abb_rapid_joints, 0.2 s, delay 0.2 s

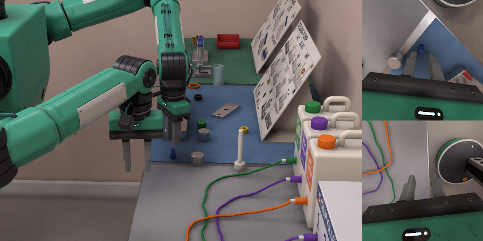R joints 98 69 -88 126 -82 95 -38, 448 -318 156, 0 1 -100, -100 -9 0, 31. L joints 107 19 -115 107 101 -68 112, 507 23 60, -1 1 -100, -49 87 1, 26. Torso joints 644. Base. Camera 589 -1461 760, -4 92 -40, 100 4 0
T_ROB_R: MoveAbsJ [97.8,69.4,-87.8,126.1,-82.0,95.4,-37.9], vmax, fine, tool0;
T_ROB_R: g_MoveTo 30.7;
T_ROB_L: MoveAbsJ [107.2,18.6,-114.8,106.9,101.1,-67.8,111.8], vmax, fine, tool0;
T_ROB_L: g_MoveTo 25.9;
Set_torso [644.4];
Set_base [0.0,0.0,0.0];

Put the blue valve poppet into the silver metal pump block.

T_ROB_L: MoveAbsJ [104.8,17.5,-116.0,106.3,98.6,-66.2,113.0], vmax, fine, tool0;
